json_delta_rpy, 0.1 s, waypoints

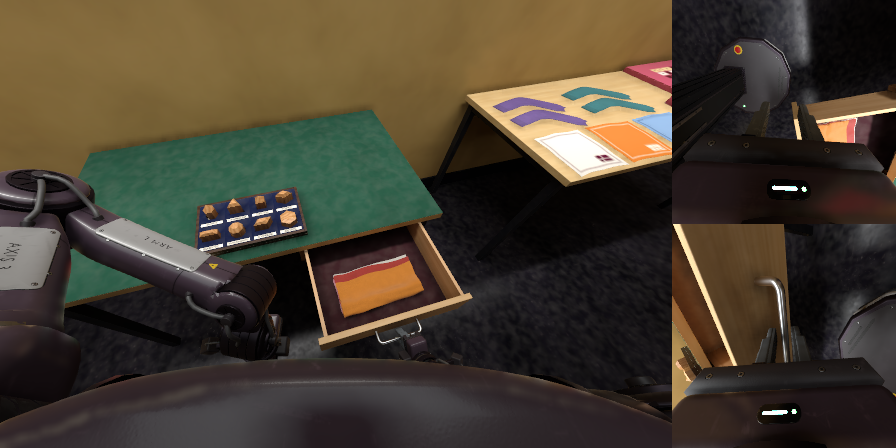R 269 -202 706, 65 19 -74, -71 -20 -67, 20. L 200 139 895, 0 0 -100, 100 -1 0, 40. Base. Head 0 54. Camera 126 -1 1509, 58 0 -82, 0 -100 0

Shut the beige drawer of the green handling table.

{"right": {"position": {"x": -0.1, "y": 0.0, "z": 0.0}, "rotation": {"roll": -0.5, "pitch": 0.0, "yaw": -0.5}, "grip": 0.01}, "left": {"position": {"x": 0.4, "y": 0.6, "z": -0.2}, "rotation": {"roll": -0.1, "pitch": 0.0, "yaw": 0.8}}, "base": {"forward": 0.3, "left": -0.4, "turn_left": 0.0}, "head": {"pan": -0.1, "tilt": 0.0}}
